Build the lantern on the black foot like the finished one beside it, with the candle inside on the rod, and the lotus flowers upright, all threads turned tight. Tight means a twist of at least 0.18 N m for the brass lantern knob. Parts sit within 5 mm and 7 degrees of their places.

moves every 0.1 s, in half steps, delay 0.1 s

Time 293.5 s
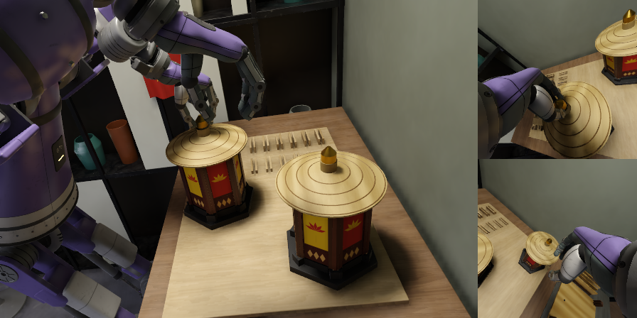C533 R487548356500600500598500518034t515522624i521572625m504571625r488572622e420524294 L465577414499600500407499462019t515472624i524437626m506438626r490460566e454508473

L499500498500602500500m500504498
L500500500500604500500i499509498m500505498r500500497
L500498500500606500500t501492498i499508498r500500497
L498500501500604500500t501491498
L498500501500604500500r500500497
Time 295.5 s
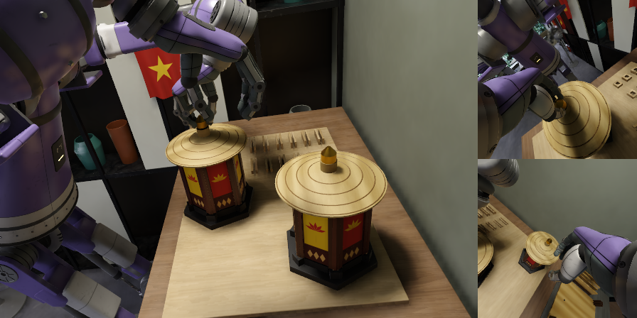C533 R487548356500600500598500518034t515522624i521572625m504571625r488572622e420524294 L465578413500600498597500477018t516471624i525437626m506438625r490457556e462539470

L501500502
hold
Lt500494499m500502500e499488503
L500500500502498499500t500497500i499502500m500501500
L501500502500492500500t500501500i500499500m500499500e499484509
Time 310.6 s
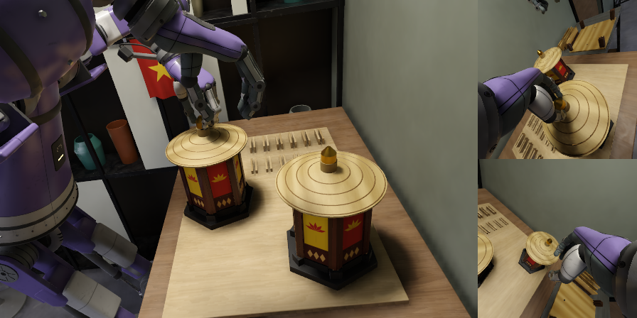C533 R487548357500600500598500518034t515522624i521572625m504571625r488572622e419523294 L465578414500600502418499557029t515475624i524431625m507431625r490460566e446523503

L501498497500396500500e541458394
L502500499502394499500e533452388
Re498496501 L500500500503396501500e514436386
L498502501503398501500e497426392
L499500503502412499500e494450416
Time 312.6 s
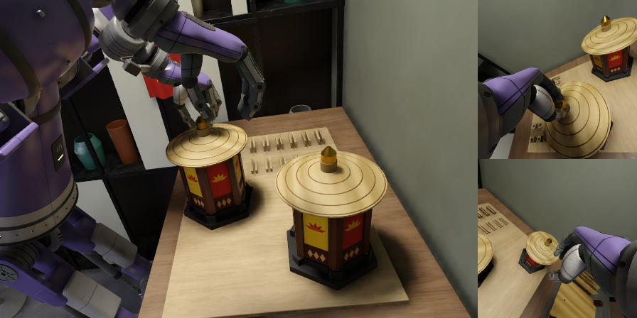C533 R487548356500600500598500518034t515522624i521572625m504571625r488572622e419523294 L466578413500600500402500480022t516473625i524437626m507434625r490460566e452507479

L498500501500606500500t500488497i499504498m499506498r500500497
L501500502500604500500i499505499
L501500502500604500500i499506498r500500497
L501500502500604500500t499491498r500500497
L503500501500604500500
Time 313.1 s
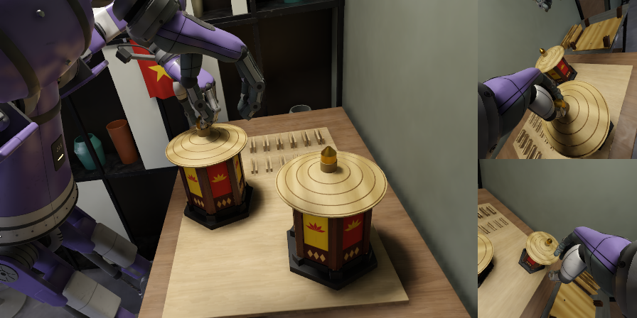C533 R486548356500600500598500518034t515522624i521572625m504571625r488572622e419523294 L465578413500600502426499567017t516469624i524438625m506436625r490460563e444517504

L503500501498602501500r500500497
L504500501499602503500
L504500499499602503500r500499497
L501500497499606503500
L501500497498604501500
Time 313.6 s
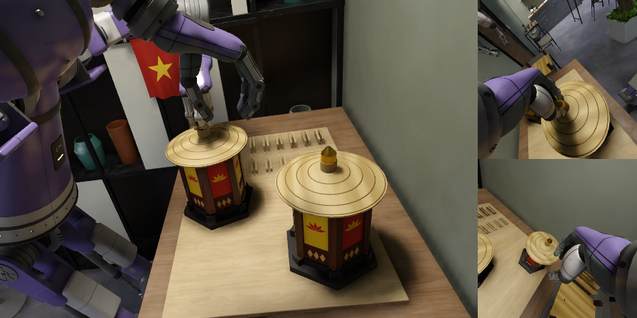C533 R486548357500600500598500518034t515522624i521572625m504571625r488572622e419523294 L465578414502600501510498600017t517470624i524438625m506437625r490459559e445528506

L501500497498606501500t497491497r500499498
L501500497501606502500
L501500496501606502500
L499500496501606502500
L499500496501604502500
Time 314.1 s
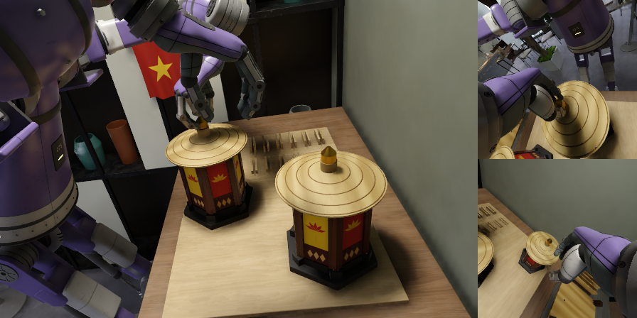C533 R487548357500600500598500518034t515522624i521572625m504571625r488572622e419523294 L465578414502600499586499550017t516470624i524439625m506437625r490458556e456536488

L499500496500606500500
L499498496501590502500
L496498495503550501500
hold
hold
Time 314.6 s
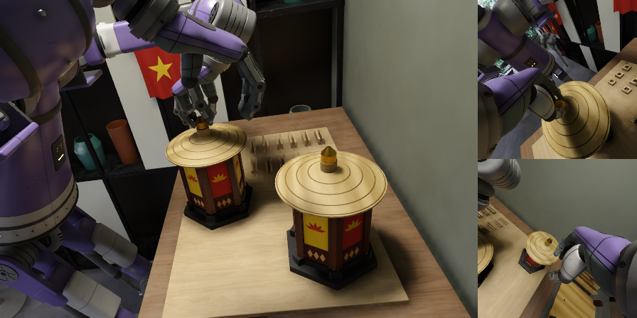C533 R487548356500600500598500518034t515522624i521572625m504571625r488572622e419523294 L466578414500600498597500476017t516471624i524439625m506437624r490458556e461538471

Lt496490497i499504499r499499500
L499500498500500500500
hold
hold
hold
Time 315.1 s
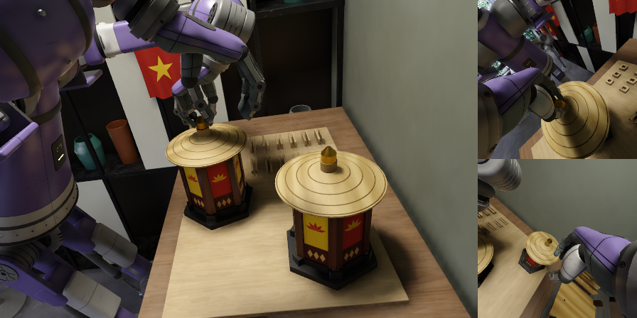C533 R487548357500600500598500518034t515522624i521572625m504571625r488572622e419523294 L466578414500600498597499475017t515470624i523439625m506437625r489457556e461538471

L497498497501498502500t498493498i500503499m500503499
L496498495501488502500t500498500i500501500m500501500e498490507
L496500495500454500500t500501500i500499500m500499500
L496498495500418500500t500501500i500498500m500498500e486496561
L497500499500400500500t500502500i500498500m500498500
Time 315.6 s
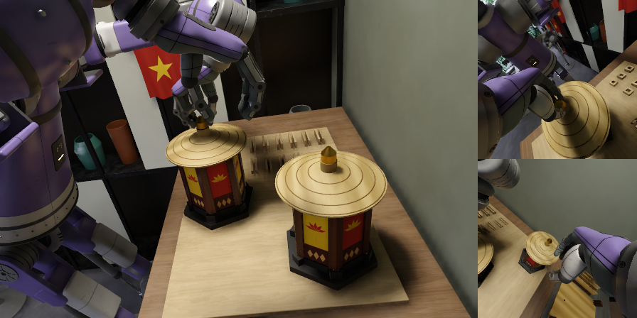C533 R487548356500600500598500518034t515522624i521572625m504571625r488572622e419523294 L465578414501600498600499496020t515472624i524438625m506436625r489457556e460537477

L498500501500398500500t500501500i499498500m500497500e473500585
L498500501498398501500t500503500i499497500m500497500
L498498501498398501500e460492584
L500500500498396501500i500498500
L500498500498396501500t501500500i501497500m500499500r500502504e454474572
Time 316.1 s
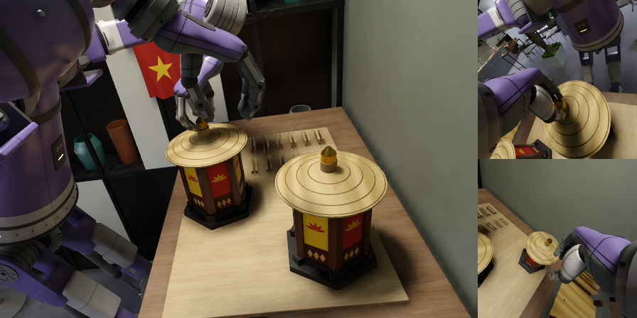C533 R487548356500600500598500518034t515522624i521572625m504571625r488572622e419523294 L465578413502600499570499571027t514475624i523434625m506432625r489457556e454537494

L500500500498394501500r501503506
L500500500498398501500r501502507
L500500500498402501500i500499500r500501506
L499498498500406500500m500499500r500500504
L499498498500408500500e494450494
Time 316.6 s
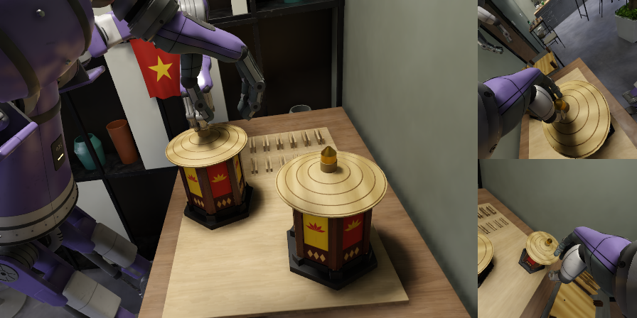C533 R487548357500600500598500518034t515522624i521572625m504571625r488572622e419523294 L465578414502600501485499599029t515476624i524431625m506431625r490460563e443529509

L499498498500410500500r500500501
L500498500498408501500r500500501e518464465
L502500499498402501500
L502500499499396498500
L501498497499396498500e544466404
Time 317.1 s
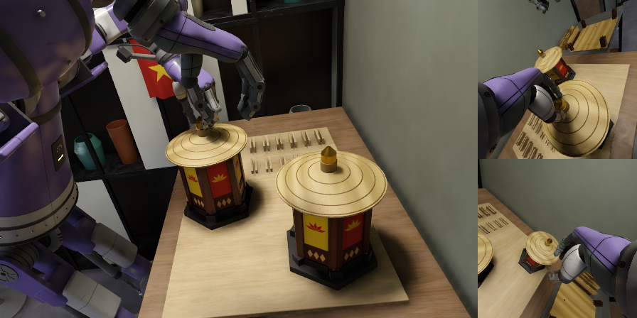C533 R487548357500600500598500518034t515522624i521572625m504571625r488572622e419523294 L465578414500600502417499555030t515476624i524431625m506431625r490460566e446519502

L501498497500396500500
L502500499502396499500e534474390
L499504498503398501500e520464393
L499500498503396501500e499438393
L497498499500416500500
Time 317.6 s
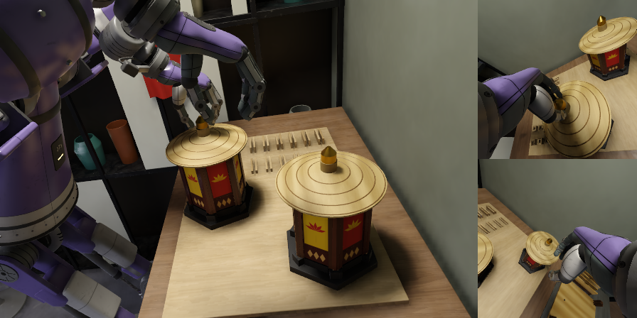C533 R487548357500600500598500518034t515522624i521572625m504571625r488572622e419523294 L465578413499600501406500466030t515476624i524431625m506431625r490460566e455511476

L498498501500454500500e497482463
hold
hold
hold
L501500497499498498500t500495500i500505500m500504500
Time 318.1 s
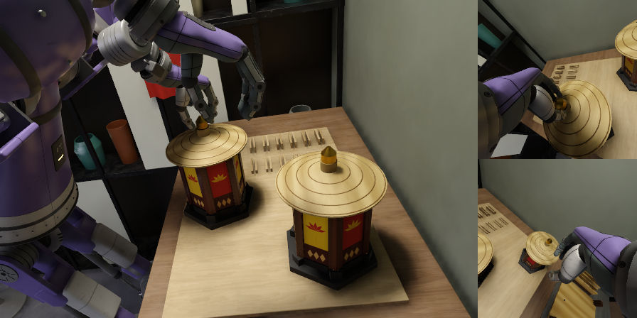C533 R487548357500600500598500518034t515522624i521572625m504571625r488572622e419523294 L465578414498600501426499433030t515476624i524431625m506431625r490460566e454505466

L502500499499492498500
L503500501499494498500t500495500i500505500
L502500499499502498500t500496500m500504500
L500500500499526498500t500501500i500499500m500504501
L500500500500564500500t500500499i500501500m500499501
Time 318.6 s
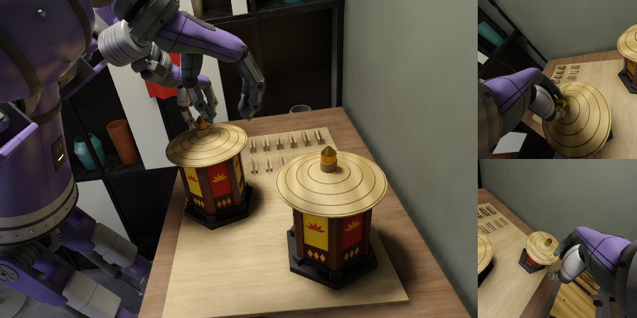C533 R487548356500600500598500518034t515522624i521572625m504571625r488572622e419523294 L465578413500600500428500431021t515471625i524436626m506435625r490460566e454505465

L500500500500592500500t500495498i499503499m500501499r500500499
L501502502500604500500t500490498i499505499m500503498r500500497
L501500502500604500500t500489498i499505499m500504498
L501500502498604501500r500500497
L501502502498604501500r500500497
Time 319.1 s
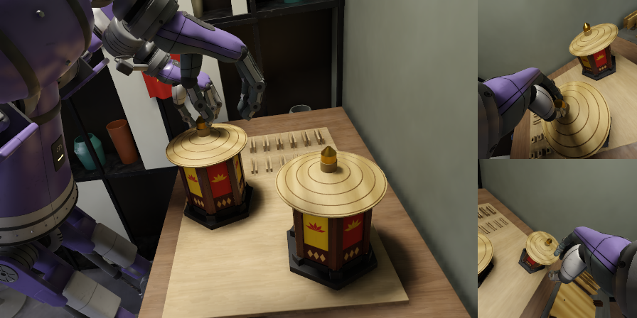C533 R486548356500600500598500518034t515522624i521572625m504571625r488572622e419523294 L465578413500600501400500500019t516470624i523437625m506436625r490460564e451508485

L501502504500604500500
L503502503500604500500r500500497
L503502501501606502500r500499497
L503500501501604502500
L504500501498604501500r500499497
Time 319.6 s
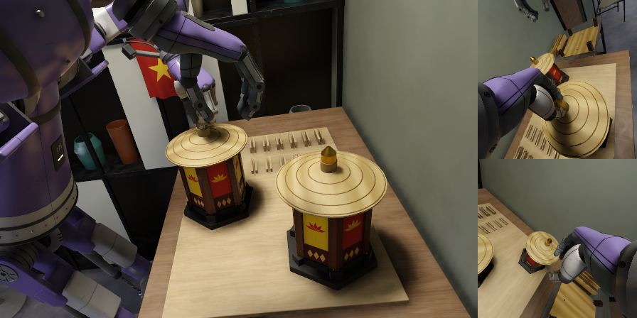C533 R486548356500600500598500518034t515522624i521572625m504571625r488572622e419523294 L465578413500600501441499581018t516470624i523437625m506436625r490459559e442518507

L504500499498602501500
L502500499498604501500
L501500497499604503500t498491497r500499499
L501500497499606503500
L501500496501606502500
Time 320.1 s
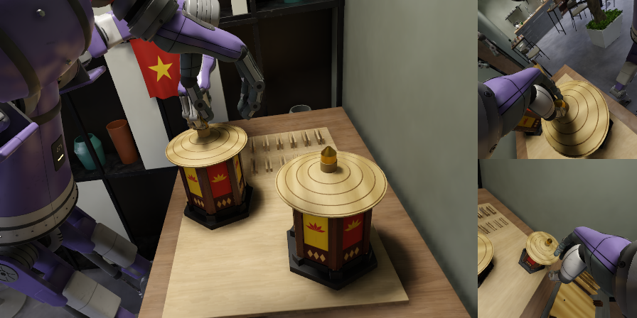C533 R487548357500600500598500518034t515522624i521572625m504571625r488572622e419523294 L465578414501600500538499592018t517470624i523437625m506436625r490458556e450532501

L499500496501606502500
L499498496501606502500
L499498496501604502500
L499500496500606500500m500502500r500499500
L497500497500606500500
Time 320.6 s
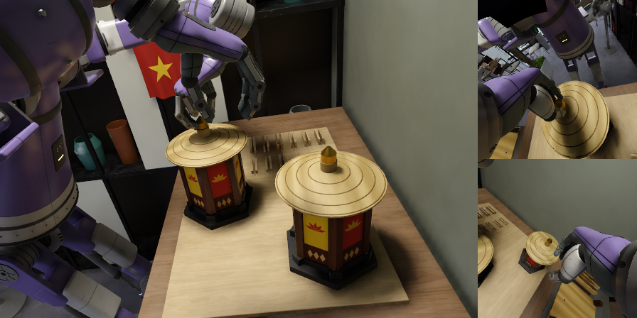C533 R487548357500600500598500518034t515522624i521572625m504571625r488572622e419523294 L465578414501600499595499532018t516470624i523438625m506436625r490457556e458537483

L497498497501586502500
L496498495503546501500
hold
hold
hold
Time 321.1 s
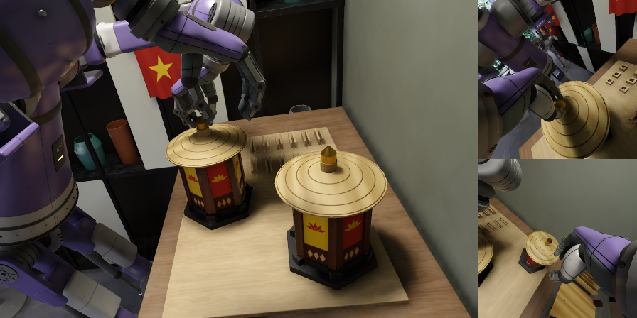C533 R487548357500600500598500518034t515522624i521572625m504571625r488572622e419523294 L466578414501600499597499474018t516471624i523438625m506436625r490457556e461538470

L499500498500500500500
hold
Lt497490498
L497500499
L500500500500500500500
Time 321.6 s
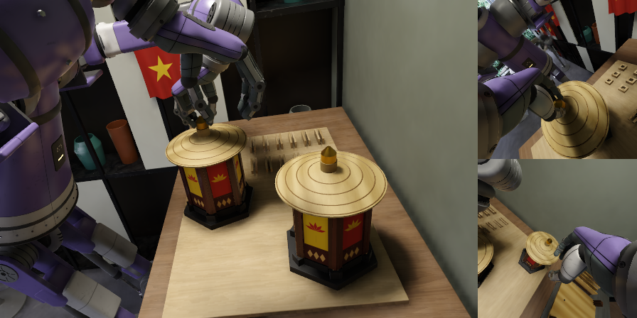C533 R487548357500600500598500518034t515522624i521572625m504571625r488572622e419523294 L466578414501600498597499474018t515470624i523438625m506436625r490457556e461538470

hold
hold
hold
L497500497501496502500t500493498i500503499m500502499
L494500496501488502500t500498500i500501500m500501500e499490504
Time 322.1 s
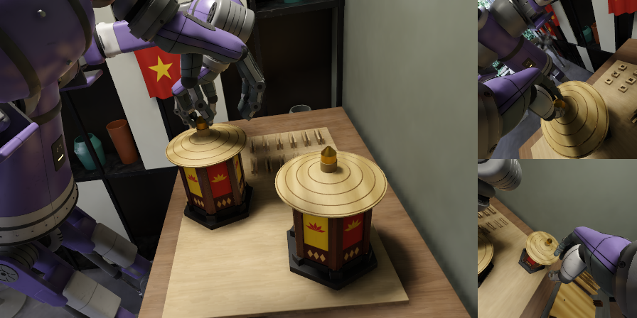C533 R487548356500600500598500518034t515522624i521572625m504571625r488572622e419523294 L466578414501600499597499475018t514470624i523438625m506435625r490457556e461538471

L494500496501456502500t500501500i500499500m500499500
L495498497500420500500t499501500i500498500m500498500e486496561
L498500501500402500500t499501500i500498500m500497500
L499500503500396500500t500501499i500497500m500497500e471498587
L500500500498396501500t501503499i500495500m500496500r500501501
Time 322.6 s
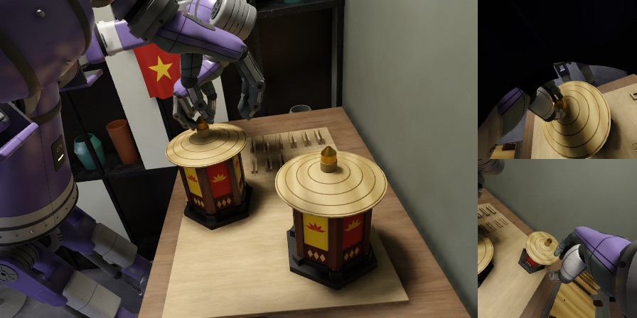C533 R487548356500600500598500518034t515522624i521572625m504571625r488572622e419523294 L465578413501600500595499532024t514473625i524436625m506433625r490457556e459537481

L500498500498394501500t501503499m500498500r500502505e459490589
L500500500498396501500t501502500r500501505
L501498502500396500500r500501505
L501498502500396500500r500501505e453468563
L500500500497398499500r500501504
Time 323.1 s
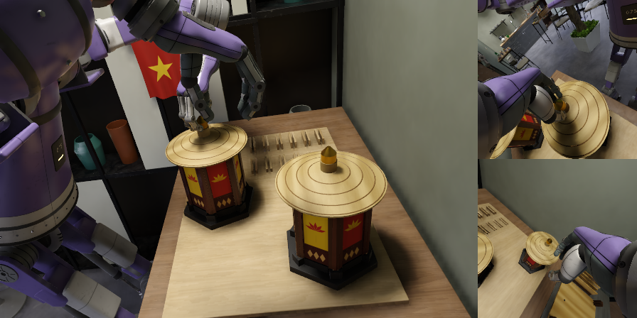C533 R487548356500600500598500518034t515522624i521572625m504571625r488572622e419523294 L465578414501600501530499596030t515476624i524431625m506431625r490458562e449534502

L499500498497404499500t500499500r500501503
L497500499498408501500r500501502
L500498500500408500500e489448499
L500498500500412500500
L501498497500410500500
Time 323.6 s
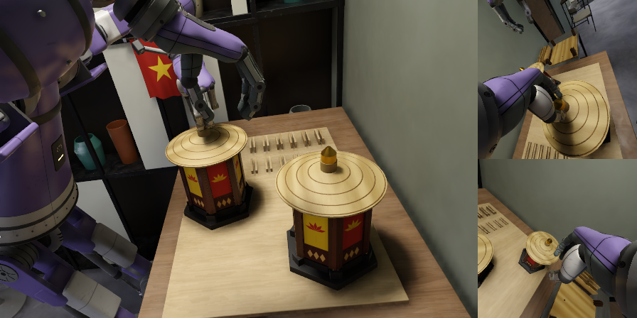C533 R487548357500600500598500518034t515522624i521572625m504571625r488572622e419523294 L465578414501600502448499585030t515476624i524431625m506431625r490460566e442523509

L501500497500404500500e532468443
L502500499500398500500
L502500499499396498500e541462407
L501500497499398498500
L500500500500396500500
